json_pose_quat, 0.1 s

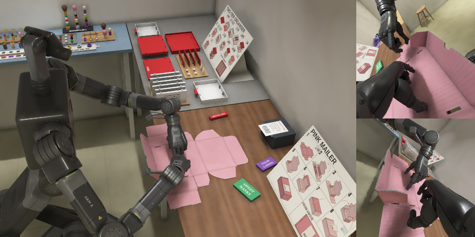R 454 -119 852, 17 25 -95, 38 88 30, 29, tips 16 17 107, 16 77 108, 6 44 75, -10 40 67, -21 39 60. L 471 19 816, 0 1 -100, -4 100 1, 65, tips 15 9 123, 16 -99 125, 6 -44 74, -10 -40 66, -21 -39 60. Base. Camera 181 -1197 2088, 19 74 -65, 97 -24 1
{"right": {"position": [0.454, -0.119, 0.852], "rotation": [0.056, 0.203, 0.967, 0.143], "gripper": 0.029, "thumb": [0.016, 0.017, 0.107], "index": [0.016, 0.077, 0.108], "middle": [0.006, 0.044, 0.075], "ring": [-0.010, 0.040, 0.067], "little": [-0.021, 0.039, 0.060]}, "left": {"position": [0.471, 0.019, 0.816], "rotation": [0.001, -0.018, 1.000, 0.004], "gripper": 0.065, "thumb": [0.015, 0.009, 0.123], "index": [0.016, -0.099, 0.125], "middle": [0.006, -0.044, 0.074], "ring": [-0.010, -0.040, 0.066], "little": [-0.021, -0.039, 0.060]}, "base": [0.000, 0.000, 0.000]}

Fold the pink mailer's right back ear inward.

{"right": {"position": [0.492, -0.131, 0.850], "rotation": [0.081, 0.123, 0.977, 0.154], "thumb": [0.016, 0.016, 0.106], "index": [0.016, 0.077, 0.107], "little": [-0.021, 0.039, 0.059]}, "left": {"position": [0.463, 0.020, 0.823], "rotation": [0.002, -0.088, 0.996, 0.007], "gripper": 0.062, "thumb": [0.015, 0.011, 0.123], "index": [0.017, -0.092, 0.127]}}
